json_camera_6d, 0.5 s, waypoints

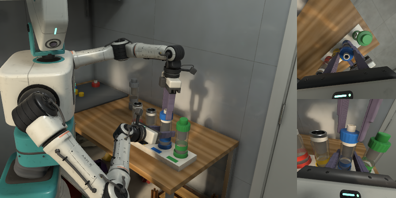R 82 141 1234, 68 5 74, 69 29 -66, 51. L 77 61 1194, -9 92 38, 20 39 -90, 56. Camera 1547, 4 -92 -38
{"right": {"position": [0.082, 0.141, 1.234], "rotation": [0.248, -0.955, -0.164, 0.695, 0.293, -0.657], "gripper": 0.051}, "left": {"position": [0.077, 0.061, 1.194], "rotation": [0.975, 0.007, 0.222, 0.202, 0.388, -0.899], "gripper": 0.056}}

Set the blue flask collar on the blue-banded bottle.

{"right": {"position": [0.082, 0.141, 1.234], "rotation": [0.249, -0.955, -0.163, 0.695, 0.293, -0.657], "gripper": 0.038}, "left": {"position": [0.075, 0.062, 1.194], "rotation": [0.995, 0.094, 0.012, -0.025, 0.389, -0.921], "gripper": 0.044}}
